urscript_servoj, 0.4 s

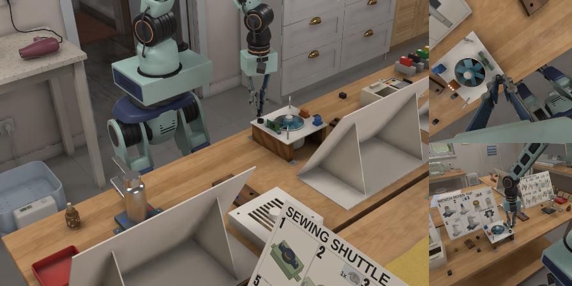R joints -19 16 5 128 -3 37 46, 367 142 130, 0 -1 -100, -34 -94 1, 12. Torso joints 418. Base. Camera 1465 -778 921, -70 48 -54, 59 81 -5
servoj([-0.3268, 0.2751, 0.0843, 2.2256, -0.0496, 0.6477, 0.7954])
rq_move(232)
set_torso([0.418])
set_base([0.000, 0.000, 0.0000])

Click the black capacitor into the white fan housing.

servoj([-0.3525, 0.3062, 0.0922, 2.2350, -0.0500, 0.6069, 0.8284])
rq_move(255)
